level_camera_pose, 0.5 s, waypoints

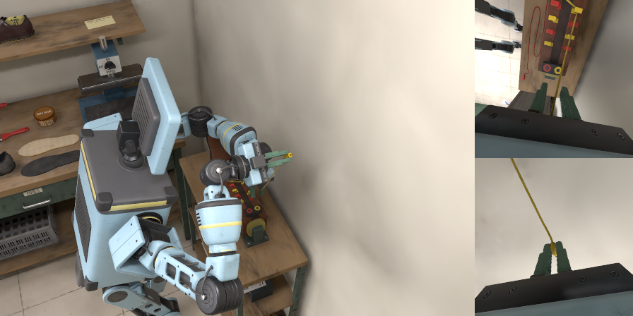R 133 918 877, 92 10 39, -26 -60 76, 11. L 77 1342 1092, 0 100 0, 93 0 38, 26. Base. Camera 1617, 0 73 69, 100 0 0
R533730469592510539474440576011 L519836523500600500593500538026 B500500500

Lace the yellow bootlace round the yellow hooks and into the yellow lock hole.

R533730469592510539474440576000 L519836523500600500593500538000
